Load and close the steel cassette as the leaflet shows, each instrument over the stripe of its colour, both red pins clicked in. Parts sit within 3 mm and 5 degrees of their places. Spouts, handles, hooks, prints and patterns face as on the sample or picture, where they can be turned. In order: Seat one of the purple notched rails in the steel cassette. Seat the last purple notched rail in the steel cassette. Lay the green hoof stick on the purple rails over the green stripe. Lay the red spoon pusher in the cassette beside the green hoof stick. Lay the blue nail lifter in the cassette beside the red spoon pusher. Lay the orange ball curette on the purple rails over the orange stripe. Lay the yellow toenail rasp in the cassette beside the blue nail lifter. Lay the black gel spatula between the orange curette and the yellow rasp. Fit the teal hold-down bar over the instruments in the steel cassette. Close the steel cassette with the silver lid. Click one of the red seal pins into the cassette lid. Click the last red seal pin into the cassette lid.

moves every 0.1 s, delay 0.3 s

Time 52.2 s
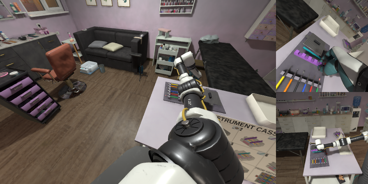C546 R615628395499600500593501464001t515535624i516557626m507545562r490542556l478542550e564585326 E460545

R499483496e494477503
R499490496
hold
hold
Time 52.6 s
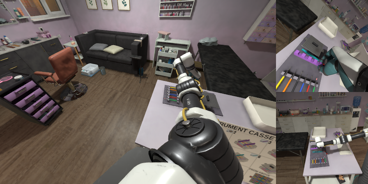C546 R614630397499600500593501464001t515535624i516557626m507545562r490542556l478542550e562586328 E460545

hold
hold
hold
R498497496
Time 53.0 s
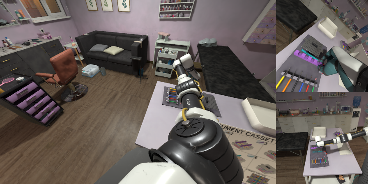C545 R614632397499600500593501464001t515535624i516557626m507545562r490542556l478542550e562587328 E460545

B498498496
B495495490
Rt502510497r500501500 B491492484
R502498496500500500500 B487490478
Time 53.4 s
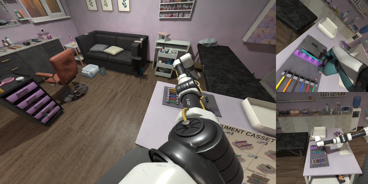C546 R614631397499600500593501464001t515535624i516557626m507545562r490542556l478542550e562586328 E460545

B483487472
B480484466
B478482461
B475481456
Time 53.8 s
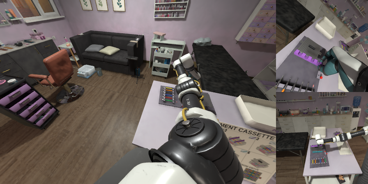C546 R615631396500600500593500464001t516535624i516557626m507545562r490543556l478542550e563586328 E460545

B473479452
B470476448
B469476447
B467475443
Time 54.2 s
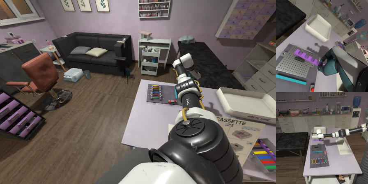C546 R614631397500600500593500464001t516535624i516557626m507545562r490543556l478542550e562586328 E460545

B467474442
B466474441
B466474442
B466474443
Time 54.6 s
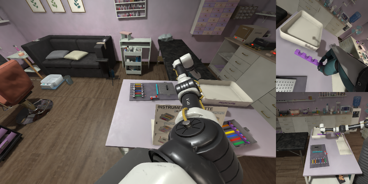C546 R614631397500600500593500464001t516535624i516557626m507545562r490543556l478542550e561586328 E460545

B468475444
B469476446
B470477449
B473479453
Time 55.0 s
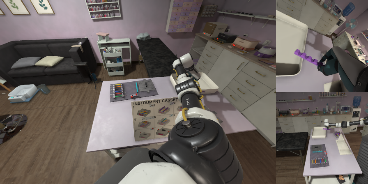C546 R614631397500600500593500464001t516535624i516557626m507545562r490543556l478542550e561586328 E460545

B476481457
B479483462
B481485467
B484487473
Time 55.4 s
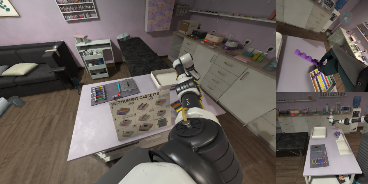C546 R613631397500600500593501464001t516535624i516557626m507545562r490543556l478542550e561586328 E460545

B488490478
B492493484
B495496491
hold
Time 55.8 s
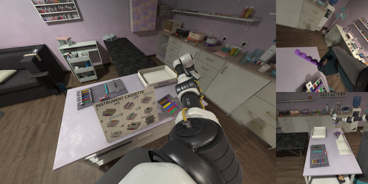C545 R613631397500600500593500464001t516535624i516557626m507545562r490543556l478542550e563586328 E460545

hold
hold
hold
hold
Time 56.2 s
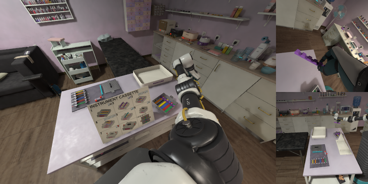C545 R613631397500600500593501464001t516535624i516557626m507545562r490543556l478542550e561586328 E460545

hold
hold
hold
R495494499500496500500
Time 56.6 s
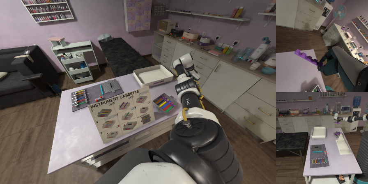C546 R614631397500600500593500464001t516535624i516557626m507545562r490543556l478542550e562586328 E460545

R492489503500492501500
R487482509501484501500
R482477514501476502500
R477476518500470502500
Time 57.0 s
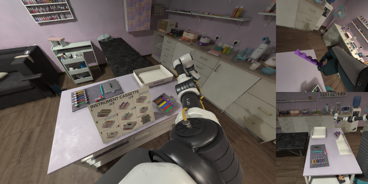C546 R613631397500600500594500466001t516535624i516557626m507545562r490543556l478542550e562586328 E460545

R476477519500468503500
R475481518500467503500
R476484517500466503500
R477489515500466502500
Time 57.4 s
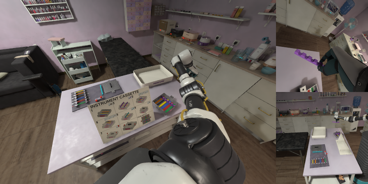C545 R607623404497600500600503496001t516535624i516557626m507545562r490543556l478542550e567588325 E460545

R478491514500466502500
R478495512499467502500
R478497511499467502500
R478501509499467502500
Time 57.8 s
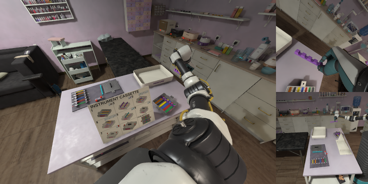C545 R598618411495600497593506537001t516535624i516557626m507545562r490543556l478542550e573586322 E460545

R479502507499467502500
R479504504499466501500
R479506502499466501500
R480509501499466501500
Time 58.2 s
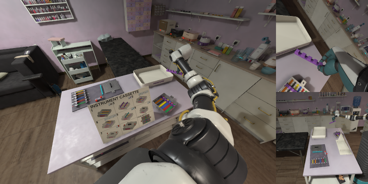C545 R589617417495600493565509576001t516535624i516557626m507545562r490543556l478542550e576584321 E460545

R480510500500466501500
R480513497500466500500
R481514495500466500500
R481515493500466500500
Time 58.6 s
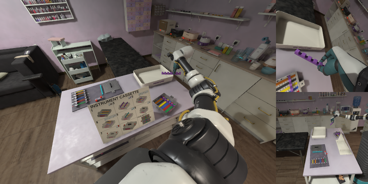C545 R581619419497599489522512597001t516535624i516557626m507545562r490543556l478542550e576583321 E460545

R481517490500466500500
R482518487500466500500
R483519485501466500500
R483520483501466501500
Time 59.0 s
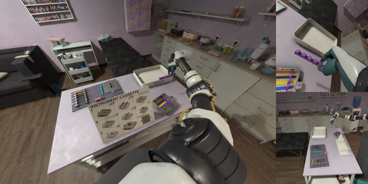C545 R574626419503599488474512596001t516535624i516557626m507545562r490543556l478542550e573584322 E460545

R484521481501466501500
R484522478501466501500
R485523475501466501500
R486523472501466502500
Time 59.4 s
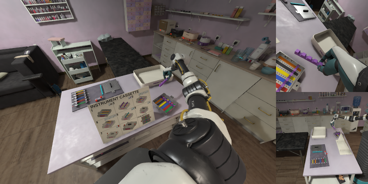C546 R566635414508599492428512569001t516535624i516557626m507545562r490543556l478542550e569586324 E460545

R487523469501466503500
R487524466500466503500
R488524464500466503500
R489524461500466503500
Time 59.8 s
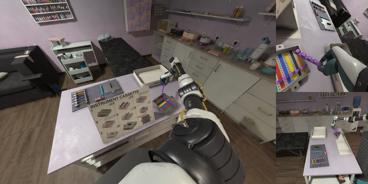C546 R560646406509600497404509527001t516535624i516557626m507545562r490543556l478542550e565589325 E460545

R490523459499467503500
R492521459498470503500
R493518462498473503500
R495512471499480502500
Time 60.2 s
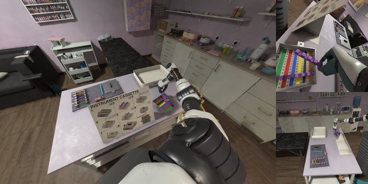C546 R554657393505600501402505479001t516535624i516557626m507545562r490543556l478542550e565594323 E460545

R496507480499487501500
hold
R499499495
R500498498500500500500
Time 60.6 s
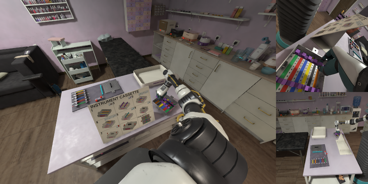C545 R551665379500600500417500444001t516535624i516557626m507545562r490543556l478542550e568600318 E460545

hold
hold
hold
hold
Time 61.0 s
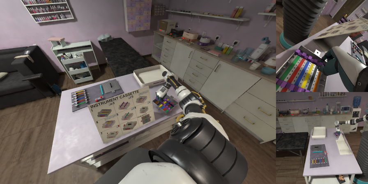C545 R551666376500600500420500440001t516535624i516557626m507545562r490543556l478542550e568601317 E460545

hold
hold
hold
hold
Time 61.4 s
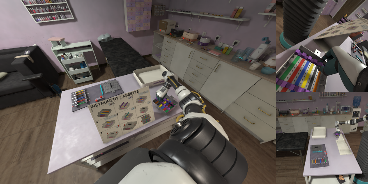C545 R551666377500600500420500440001t516535624i516557626m507545562r490543556l478542550e568601317 E460545

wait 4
R499498499
hold
hold
hold
R499497499501500502500
R499498500501499504500
